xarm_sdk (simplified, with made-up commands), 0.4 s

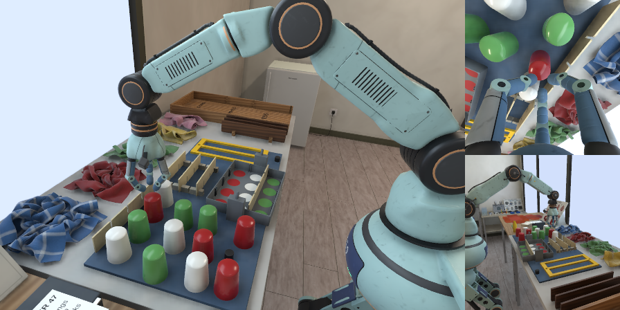R 600 47 914, 0 0 -100, 100 -4 0, 21, tips 0 -19 146, 16 9 146, -16 9 147. Base. Camera 265 562 1331, 20 -86 -47, -96 -26 8
arm.set_servo_cartesian([600.4, 46.9, 914.1, -179.9, 0.0, 87.9])
arm.set_gripper_position(124)
arm.move_thumb(0.0, -18.7, 146.3)
arm.move_index(15.8, 9.0, 146.3)
arm.move_middle(-15.8, 8.9, 146.5)
base.move(0.0, 0.0, 0.0)

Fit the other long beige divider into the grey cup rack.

arm.set_servo_cartesian([650.9, 84.4, 884.9, -180.3, -0.2, 87.9])
arm.move_thumb(0.0, -18.8, 146.3)
arm.move_index(15.9, 8.9, 146.3)
arm.move_middle(-15.4, 9.7, 146.3)
base.move(0.0, -0.2, 0.0)
